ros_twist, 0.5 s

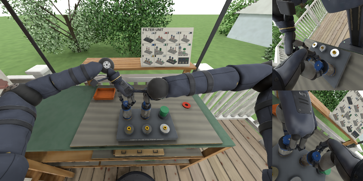R 469 -38 1017, 0 0 -100, 100 4 0, 29, tips 16 23 124, 24 68 126, 6 68 125, -10 40 66, -21 39 60. L 461 77 1017, 0 1 -100, 44 90 1, 28, tips 13 -25 125, 24 -68 126, 6 -68 126, -10 -41 66, -21 -39 59. Base. Head 3 42. Camera 134 4 1410, 74 4 -67, 5 -100 0

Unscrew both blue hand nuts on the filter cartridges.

right_twist: {linear: {x: -0.001, y: 0.000, z: 0.001}, angular: {x: -0.01, y: -0.01, z: 1.67}}
right_gripper: {position: 0.012}
right_thumb: {thumb_x: 0.009, thumb_y: 0.059, thumb_z: -0.036}
right_index: {index_x: -0.005, index_y: -0.033, index_z: -0.014}
right_middle: {middle_x: -0.002, middle_y: -0.030, middle_z: -0.016}
right_ring: {ring_x: 0.000, ring_y: 0.000, ring_z: -0.009}
right_little: {little_x: 0.001, little_y: -0.002, little_z: -0.008}
left_twist: {linear: {x: -0.001, y: -0.001, z: -0.001}, angular: {x: 0.00, y: 0.01, z: 1.67}}
left_gripper: {position: 0.011}
left_thumb: {thumb_x: 0.007, thumb_y: -0.047, thumb_z: -0.032}
left_index: {index_x: -0.005, index_y: 0.029, index_z: -0.013}
left_middle: {middle_x: -0.001, middle_y: 0.027, middle_z: -0.014}
left_ring: {ring_x: 0.000, ring_y: 0.000, ring_z: -0.007}
left_little: {little_x: 0.002, little_y: 0.000, little_z: -0.005}
cmd_vel: {linear: {x: 0.000, y: 0.000}, angular: {z: 0.000}}
head: {pan: 0.00, tilt: 0.00}
